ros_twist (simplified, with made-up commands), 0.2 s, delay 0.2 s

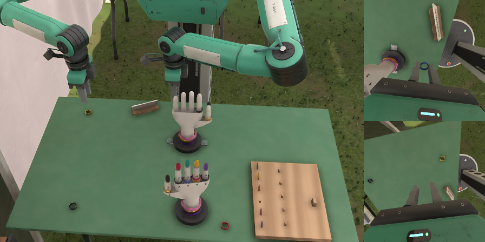R 434 -260 178, -1 1 -100, -100 -8 1, 31. L 307 1 112, 1 0 -100, -100 -8 -1, 22. Base. Camera 1388 207 1094, -69 -12 -71, -16 99 -1

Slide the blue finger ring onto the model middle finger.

right_twist: {linear: {x: 0.000, y: 0.000, z: 0.000}, angular: {x: 0.00, y: 0.00, z: 0.00}}
right_gripper: {position: 0.031}
left_twist: {linear: {x: 0.078, y: 0.049, z: 0.201}, angular: {x: 0.00, y: 0.00, z: 0.00}}
left_gripper: {position: 0.018}
cmd_vel: {linear: {x: 0.000, y: 0.000}, angular: {z: 0.00}}
